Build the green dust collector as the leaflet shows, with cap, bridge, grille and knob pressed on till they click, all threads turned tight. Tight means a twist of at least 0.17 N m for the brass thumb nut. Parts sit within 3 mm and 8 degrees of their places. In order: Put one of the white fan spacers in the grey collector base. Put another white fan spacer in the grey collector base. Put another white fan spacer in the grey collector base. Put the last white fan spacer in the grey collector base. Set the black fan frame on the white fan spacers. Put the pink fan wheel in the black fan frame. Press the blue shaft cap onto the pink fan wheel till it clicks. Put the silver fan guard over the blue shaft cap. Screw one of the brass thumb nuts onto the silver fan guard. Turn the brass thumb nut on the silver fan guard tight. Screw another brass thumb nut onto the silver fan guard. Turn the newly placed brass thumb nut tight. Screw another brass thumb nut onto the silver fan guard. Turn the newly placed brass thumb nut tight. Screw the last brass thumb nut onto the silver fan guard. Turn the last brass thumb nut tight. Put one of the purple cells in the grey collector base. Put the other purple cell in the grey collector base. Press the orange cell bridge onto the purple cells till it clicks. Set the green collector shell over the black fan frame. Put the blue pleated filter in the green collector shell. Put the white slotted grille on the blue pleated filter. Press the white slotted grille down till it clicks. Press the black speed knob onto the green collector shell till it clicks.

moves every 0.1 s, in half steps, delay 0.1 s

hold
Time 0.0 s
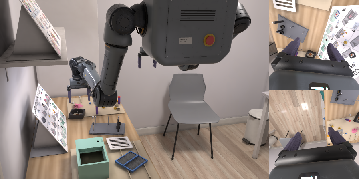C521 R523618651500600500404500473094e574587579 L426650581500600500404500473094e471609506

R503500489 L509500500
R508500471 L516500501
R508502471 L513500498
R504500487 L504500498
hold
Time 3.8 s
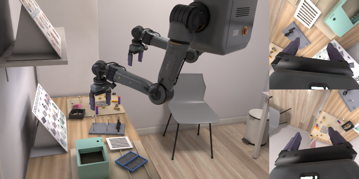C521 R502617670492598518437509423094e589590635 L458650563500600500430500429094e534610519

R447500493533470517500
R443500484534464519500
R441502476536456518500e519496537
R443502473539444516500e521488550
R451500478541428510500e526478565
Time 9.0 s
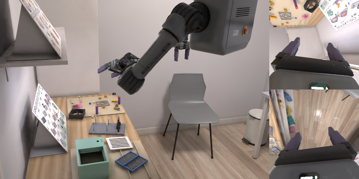C521 R587618703500600500581500558094e655527692 L460621620431551552427454449094e499591505

L528520511476562519500e453434461
L519522497469558518500e459438467
L511524486463556516500e463442476
L508524480458558519500e465442484
L511520478455564523500e464440496
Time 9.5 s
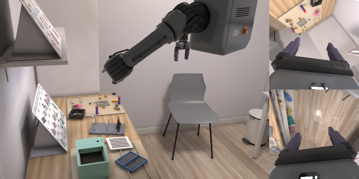C521 R587618703500600500581500558094e655527692 L466626621457558569425435507094e487574496

L516516483457566526500e466444508
L518510486460566527500e467450519
L516508487464564525500e470452524
L509506478464560523500e473454523
L503504467466556522500e477452521
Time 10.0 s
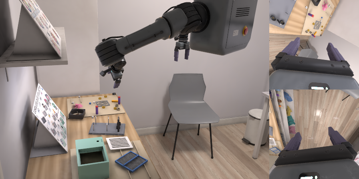C521 R587618703500600500581500558094e655527692 L470630616481575563466435568094e478560498

L497502459467552519500e480452517
L492498453468548516500e481452516
L486496446467544515500e484454513
L483492441468540512500e488458511
L481488440469538509500e489458510
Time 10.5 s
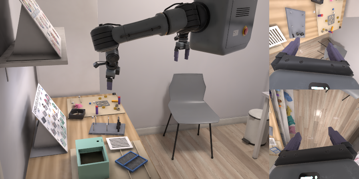C521 R587618703500600500581500558094e655527692 L468630602493591541517461590094e472544502

L480486438471534506500e491458509
L478482439473528505500e493458504
L479480441475526504500e495464503
L481478445476522501500e496470502
L483478448478518500500e496472506
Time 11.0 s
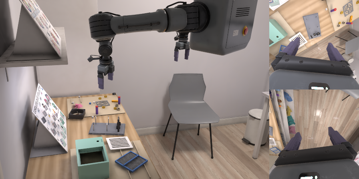C521 R587618703500600500581500558094e655527692 L462625585498598518543485589094e471534503

L484478452480516501500e498472501
L487480457484514499500e498476501
L490482463486512498500e500478500
L491484469488510499500
L494486474490506498500
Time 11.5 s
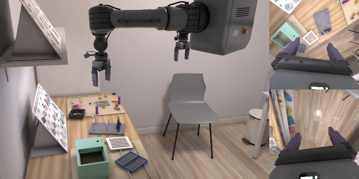C521 R587618703500600500581500558094e655527692 L459620574499600505554496584094e470528503

L494490480493504499500
L496494488496504500500
hold
hold
L500500500
hold
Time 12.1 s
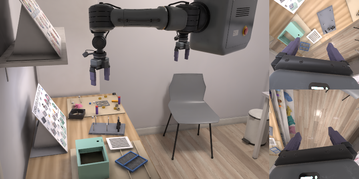C521 R587618703500600500581500558094e655527692 L458618570500600500557500582094e470527502

hold
R500502500 L500502500
R500510500e498508501 L500510500e500504500
R500524500e499520498 L500522500e501516502
R500536500e500532500 L500534500e499532503
R500544500e500536500 L502544499e501538502
R500544500e498540501 L500544500e500540500
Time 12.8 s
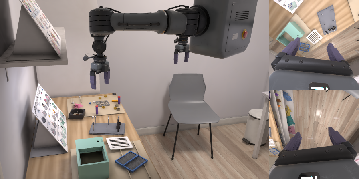C521 R587624703500600500581500559094e655531692 L458624570500600500557500582094e470531502

R500538500e500538500 L500538500e500538500
R500530500e503530501 L500532500e498534501
R500532500e502532499 L500532500e500532500
R502536499e502538499 L500536500e500536500
R500540500e500540500 L500540500e500540500
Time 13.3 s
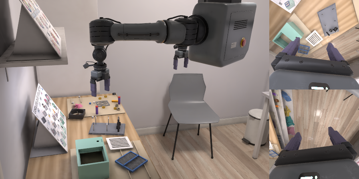C521 R587635703500600500581500558094e655541692 L458634570500600500556500583094e470541503

R500540500e500540500 L501540502e500540500
R500540500e500540500 L500540500e500542500
R500534500e502536499 L500534500e500534500
R500534500e500534500 L500532500e500532500
R500536500e500536500 L500534500e500536500
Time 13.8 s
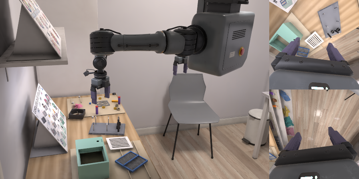C521 R587645703500600500581500558094e655552692 L458645570500600500557500583094e470551503

R500532500e500532500 L500532500e500534500
R500530500e500530500 L500532500e500532500
R500530500e500530500 L500532500e500530500
R500532500e500532500 L500532500e501530502
R500530500e500530500 L500528500e500528500
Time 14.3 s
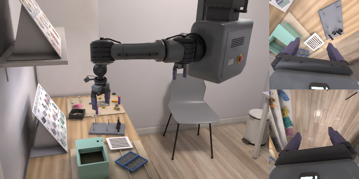C521 R587654703500600500581500558094e655561692 L458654570500600500557500583094e470560503

R500522500e500524500 L500522500e501526497
Re502518499 Le501518497
hold
hold
hold
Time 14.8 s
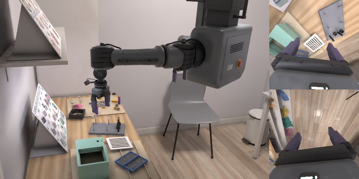C521 R587658703500600500581500558094e655566692 L458657571500600500556500583094e470566502

hold
hold
B502499504
B506496512
B510491522
B515487531
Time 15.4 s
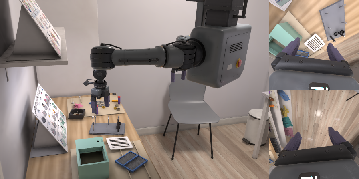C521 R583658704500600500580500560094e653566694 L457657569500600500554500584094e471566502

B519484540
B524481548
B527478555
B530476561
B533474567
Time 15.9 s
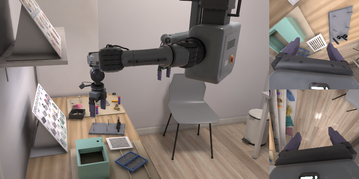C521 R555658714500600500568500574094e628566714 L455657559500600500539500592094e480566495

B536473572
B538472576
B539471578
B539470579
B539470579
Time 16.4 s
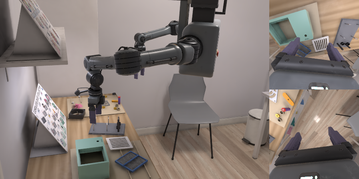C521 R507658719500600500544500590094e578566739 L455657541500600500511500599094e496566488

B539470579
B538471577
B537472573
B534474569
B531475564
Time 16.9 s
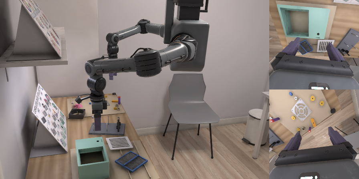C521 R458658710500600500516500599094e520566750 L460657525499600500482500598094e515566485

B528477558
B525480551
B522483544
B517486535
B512490526
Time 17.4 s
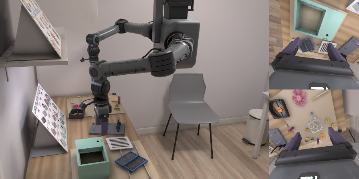C521 R426658694500600500495500600094e472566745 L466657514499600500461500592094e531566487

B508494517
B504497508
hold
hold
hold
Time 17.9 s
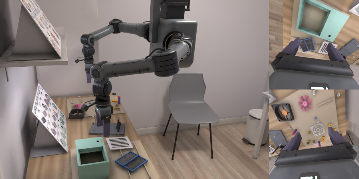C521 R421658691500600500492500600094e466566744 L468657512500600500458500591094e533566488

hold
hold
R503508485500512500460
R507516470500522500460
R510522457500528500460
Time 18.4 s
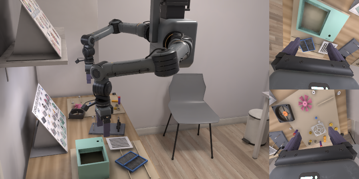C521 R422659689500600500498500600094e466567743 L468657512500600500459500591094e533566488

R512522453500534500460
R511524452500536500460
R511524452500534500470
R512524453500534500500
R511524452500536500500
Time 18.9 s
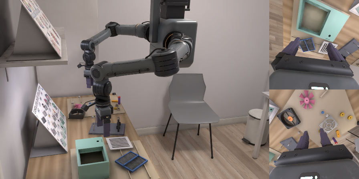C521 R425666676500600500529500596033e460571736 L468657512500600500458500591094e533566488

R511524452500536500500
R511524452500534500500
R512524453500534500500
R511524452500534500500e484516463
R511524452500534500500e484512463
